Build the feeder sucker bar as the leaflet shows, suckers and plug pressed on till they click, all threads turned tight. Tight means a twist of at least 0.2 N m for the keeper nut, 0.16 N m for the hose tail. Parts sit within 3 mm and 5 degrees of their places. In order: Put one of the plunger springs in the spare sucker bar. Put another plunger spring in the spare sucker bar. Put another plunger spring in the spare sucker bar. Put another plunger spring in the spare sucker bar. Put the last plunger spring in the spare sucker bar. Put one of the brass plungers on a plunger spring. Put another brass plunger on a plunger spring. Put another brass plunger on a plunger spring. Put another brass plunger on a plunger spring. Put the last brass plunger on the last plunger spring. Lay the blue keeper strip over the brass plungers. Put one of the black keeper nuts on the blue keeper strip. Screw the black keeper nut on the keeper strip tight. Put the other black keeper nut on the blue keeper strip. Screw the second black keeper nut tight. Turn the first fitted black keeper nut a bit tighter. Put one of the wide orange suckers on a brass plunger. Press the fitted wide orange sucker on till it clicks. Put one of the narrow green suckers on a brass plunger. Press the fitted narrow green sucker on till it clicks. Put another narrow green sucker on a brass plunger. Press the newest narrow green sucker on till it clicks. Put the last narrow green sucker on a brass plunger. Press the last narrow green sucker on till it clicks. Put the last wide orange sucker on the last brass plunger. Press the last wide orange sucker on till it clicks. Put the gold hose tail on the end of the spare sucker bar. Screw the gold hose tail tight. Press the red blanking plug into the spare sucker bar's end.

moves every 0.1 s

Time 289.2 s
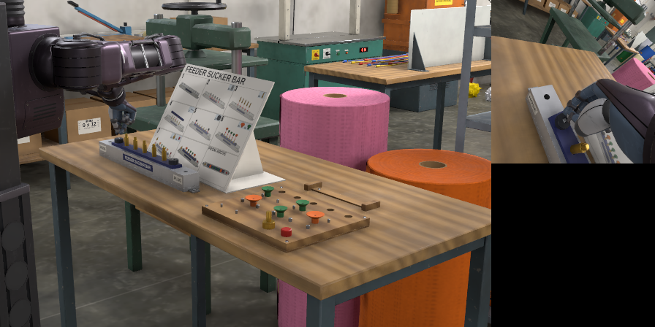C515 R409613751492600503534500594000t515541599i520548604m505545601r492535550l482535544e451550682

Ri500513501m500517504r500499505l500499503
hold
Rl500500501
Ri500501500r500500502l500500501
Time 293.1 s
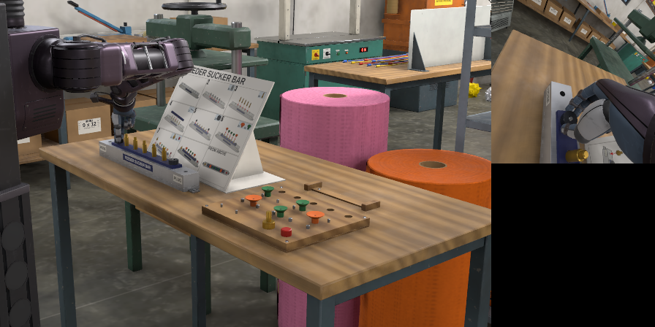C515 R408618751491600499490500599017t510524604i519554605m504555605r492534549l482533544e456551680

R500500500500512499500m501484493r500501498l500501499
R500500500500512499500
R501500500500512500500
R502500499500511500500
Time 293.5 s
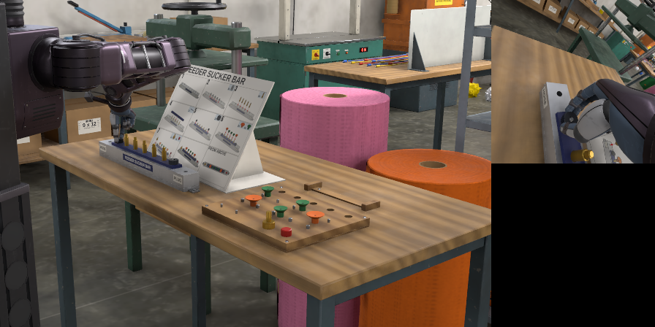C515 R408618752492600500505500600017t513525604i519552605m506555605r492534548l482534543e454551681

R502500499500511500500
hold
Ri499485493m498482491r500501499l500501499
hold
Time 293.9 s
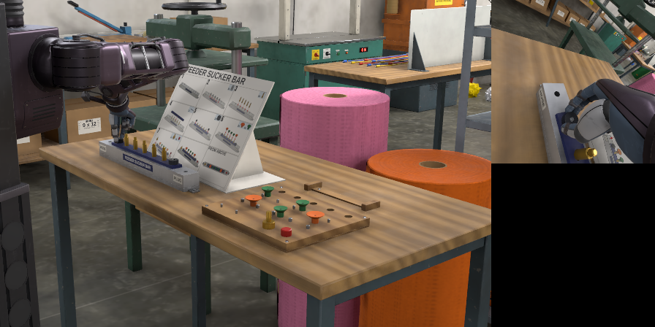C515 R408618752492600501514500599017t511525604i519552605m506556605r492534548l482534543e453552681

hold
R502500499500505499500t507533484i497488495r499501500
R502500499500509499500
R502500500500507500500
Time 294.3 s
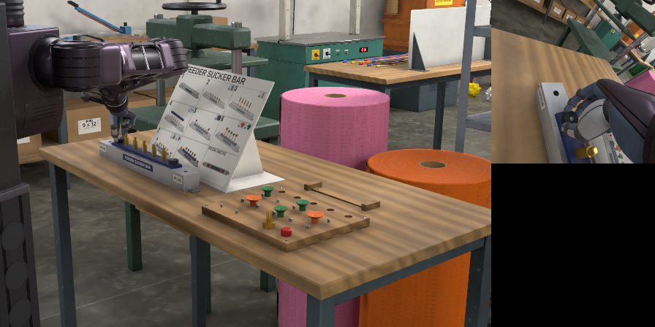C515 R408618751492600502519500598015t511525604i521551604m502555605r491536547l481535542e453552682

hold
hold
R502500500500505500500
R502500500500508500500
